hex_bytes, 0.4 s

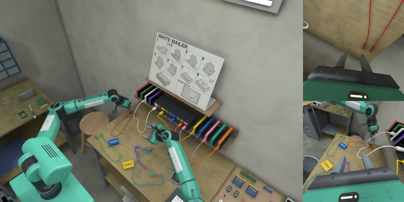R -44 1011 789, -67 49 56, 43 -36 83, 51. L -163 1139 1108, 52 83 18, -74 33 59, 42. Base. Camera 1256, -1 69 72, 100 1 0

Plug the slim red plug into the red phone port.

7CF717806A2A8C3A8289F7C9928A005177EB9689DB800800800
